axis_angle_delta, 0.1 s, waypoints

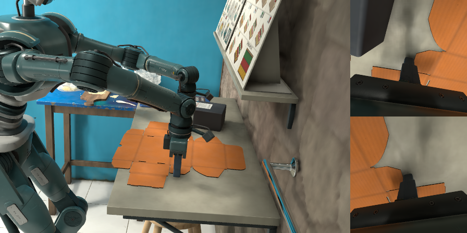R 520 -266 12, 0 -1 -100, -10 -99 1, 0. L 556 71 13, 0 0 -100, -9 -100 0, 0. Base. Camera 443 -1379 603, 5 94 -35, 100 -3 7

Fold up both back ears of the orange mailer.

right position: 0.1 0.6 -0.2; rotation: -0.25 -0.29 0.92 0.5; gripper: 0.0
left position: -0.1 -0.5 -0.3; rotation: -0.99 -0.14 -0.10 0.5; gripper: 0.0
base: 0.0 0.0 0.0
